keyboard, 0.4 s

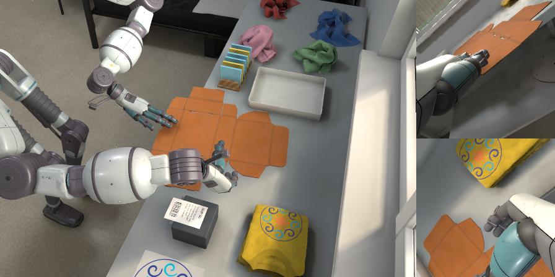R 57 941 732, 25 35 90, 32 85 -42, 90, tips 22 3 153, 30 113 155, 6 113 154. L -243 1126 1053, 27 96 -1, -92 26 30, 34, tips 72 -128 92, 38 -177 120, 7 -187 128. Base. Camera 1830, 0 75 66, 100 0 0

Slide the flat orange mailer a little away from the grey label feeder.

R> d15 f12 w4 i2 j5 L> a13 f18 s8 q4
